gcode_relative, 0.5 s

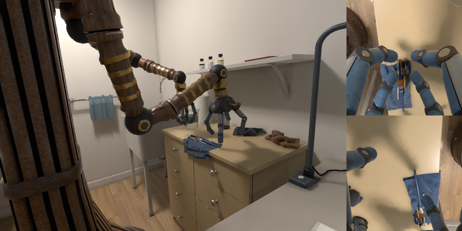R 628 -178 244, 15 0 -99, -58 81 -9, 121, tips 0 -76 179, 146 0 157, 0 65 179, -143 0 160. L 613 148 245, 10 0 -99, 71 70 7, 40, tips 0 30 179, 30 0 179, 0 -30 179, -30 0 178. Base. Camera 0 -781 494, 48 86 -18, 86 -50 -7

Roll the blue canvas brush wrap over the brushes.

T1 G91 G1 X1.1 Y11.5 Z-0.7 A0.8 B0.6 C-5.6 S79.5
T1 M100 (thumb) 0.0 17.7 0.0
T1 M100 (middle) 0.0 -19.0 0.1
T2 G91 G1 X0.0 Y0.0 Z0.0 A0.0 B0.0 C0.0 S40.5
